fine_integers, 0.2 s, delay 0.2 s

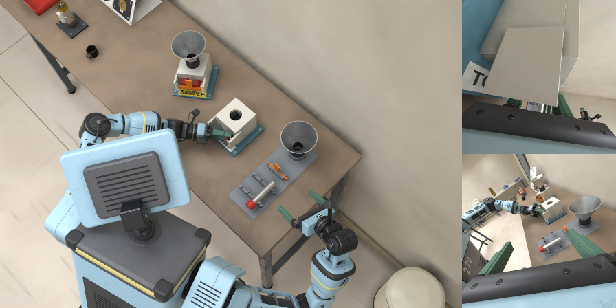R 423 -332 1144, 37 85 -37, 84 -47 -25, 110. L 617 52 919, 40 -88 -24, -10 -30 95, 45. Base. Camera -93 -522 2701, 33 27 -91, 48 -87 -8
42284,-33225,114432,-19206,-9164,-10830,11000,61701,5246,91929,18270,1935,4581,4530,0,0,0

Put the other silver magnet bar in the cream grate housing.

42283,-33221,114438,-19205,-9164,-10829,11000,60124,6423,92029,18265,1932,4584,4530,6,-16,-1
